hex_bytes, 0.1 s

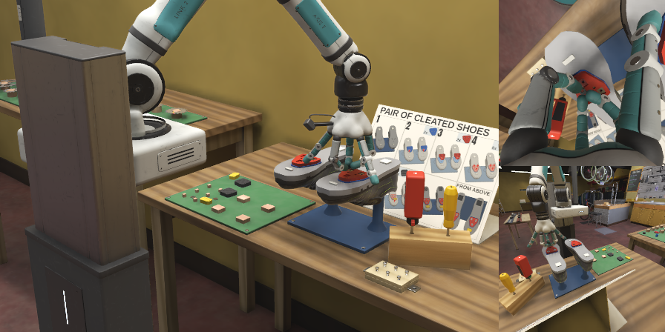R 230 598 1580, 0 100 -1, 72 0 69, 12, tips 0 -14 132, 105 -34 136, 8 11 133, -7 11 132, -104 -34 137. Base. Camera 809, -1 35 94, 100 2 0

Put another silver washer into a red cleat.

80E800800800800800F31800800800800800800800800800800800800800800800800800800
